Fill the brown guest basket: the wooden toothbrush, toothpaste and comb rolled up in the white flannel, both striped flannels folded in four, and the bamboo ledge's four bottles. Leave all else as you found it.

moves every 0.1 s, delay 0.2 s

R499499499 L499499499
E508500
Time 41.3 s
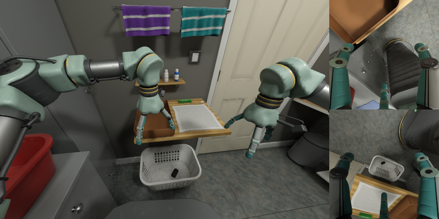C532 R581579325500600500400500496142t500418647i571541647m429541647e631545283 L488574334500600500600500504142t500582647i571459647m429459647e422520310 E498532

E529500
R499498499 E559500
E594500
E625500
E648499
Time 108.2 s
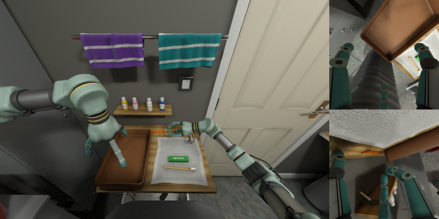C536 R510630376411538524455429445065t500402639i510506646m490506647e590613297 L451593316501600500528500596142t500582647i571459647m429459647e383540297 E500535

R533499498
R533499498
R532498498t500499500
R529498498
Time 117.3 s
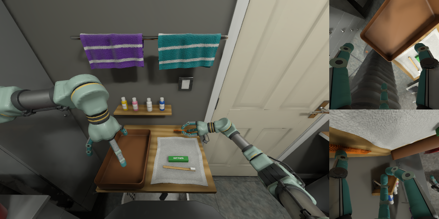C536 R530629374411538525454431444061t500408643i510506646m490506647e600606290 L450591313500600500527500596142t500582647i571459647m429459647e382538294 E500535

Rt500480486
R499501498t500486491
R501502497t500489492
R501503495t500482485
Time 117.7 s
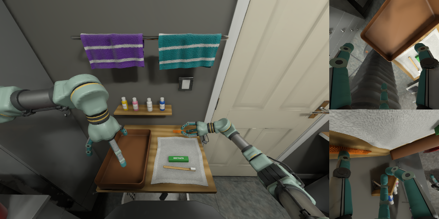C536 R530628373411538524456430444061t500408643i510506646m490506647e600607290 L450591313501600500527500596142t500582647i571459647m429459647e382538294 E500535

R501503493t500479483
R502503492t500481485
R502504491t500491494
R502505491t500502502
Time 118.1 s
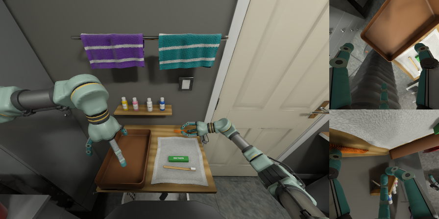C536 R529628372410537524456431443068t500398635i510506646m490506647e600607290 L450591313501600500527500596142t500582647i571459647m429459647e382538294 E500535

Rt500511509
Rt500512509
Rt500515509
Rt500509505
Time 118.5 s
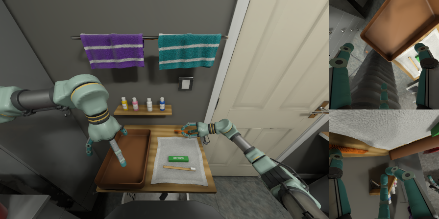C536 R530628371411538525455431443065t500401639i510506646m490506647e602607288 L450591313501600500527500596142t500582647i571459647m429459647e382538294 E500535

Rt500496497
Rt500482488
R500498498t500476482
R501494498t500475481
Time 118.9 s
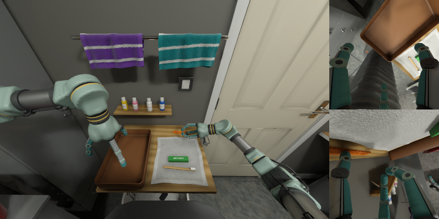C536 R531631373411538524455430445059t500411644i510506646m490506647e603610291 L451593316500600500528500596142t500582647i571459647m429459647e383540298 E500535

R502490499t500480483
R502487499496502498500t500487489e502494503
R502485499493504495500t500500499e504490504
R501484499490507491500t500512511
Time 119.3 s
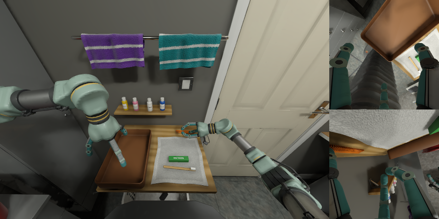C535 R530627370411538524455430444074t500388628i510506646m490506647e603607288 L450591313501600500527500596142t500582647i571459647m429459647e382538294 E500535

R501486498488509488500t500515512
R501490499486510486500t500512509
R502492500486511485500t500507505
R502494501485511484500t500502502
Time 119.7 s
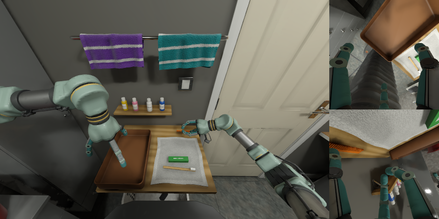C536 R531625373416548526445429455067t500398637i510506646m490506647e605606292 L451593316500600500528500596142t500582647i571459647m429459647e383540297 E500535

R503495501485511484500
R503495501485511484500t500501500
R504495501485511484500
R503496501485511484500t500501500
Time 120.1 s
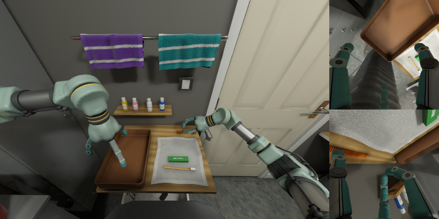C536 R532624374428565526430434473065t500402639i510506646m490506647e607598296 L451593317500600500528500596142t500582647i571459647m429459647e383540298 E500535

R503496501486511484500t500499499
R502497500487513484500
R502498500488514484500
R501499500488515485500
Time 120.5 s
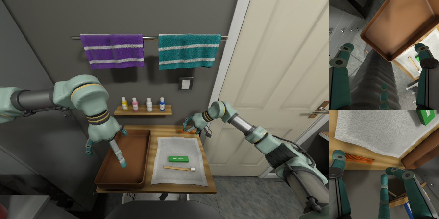C536 R534624374443579522418443492064t500403639i510506646m490506647e605590302 L451593316500600500528500596142t500582647i571459647m429459647e383540297 E500535

R501500500489515485500
R501501501489515485500
R501502501489515484500
R501504501489515484500
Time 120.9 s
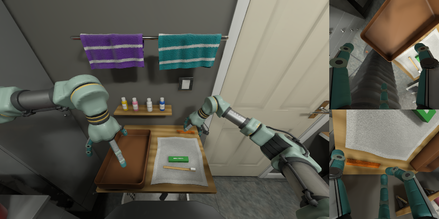C536 R535625374460590519410457512065t500402639i510506646m490506647e601584307 L451593316500600500528500596142t500582647i571459647m429459647e383540297 E500535

R501505501489515484500
R501506501489515485500
R501507501490515485500
R501507500490515486500
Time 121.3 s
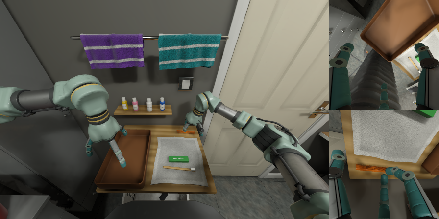C536 R536627375478597512408475530065t500402639i510506646m490506647e595578313 L451593316500600500528500596142t500582647i571459647m429459647e383540297 E500535

R501506500491514486500
R501505500492511489500
R501503500494509491500
R501502499
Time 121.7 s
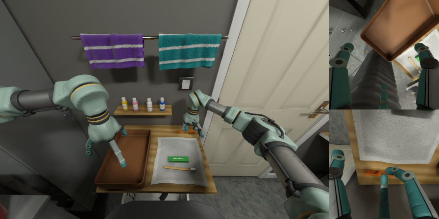C536 R536629375494600504412493546065t500402639i510506646m490506647e586573317 L451593316500600500528500596142t500582647i571459647m429459647e383540297 E500535

hold
hold
hold
hold
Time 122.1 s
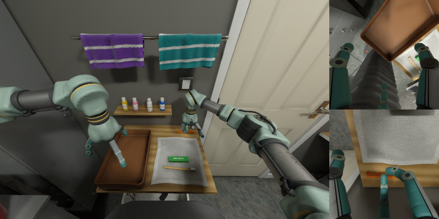C536 R537630375500600500414500552065t500402639i510506646m490506647e581571319 L451593316501600500528500596142t500582647i571459647m429459647e383540297 E500535

R500499499
B503500500
B511500500
B520500500
B523500500
B516500500
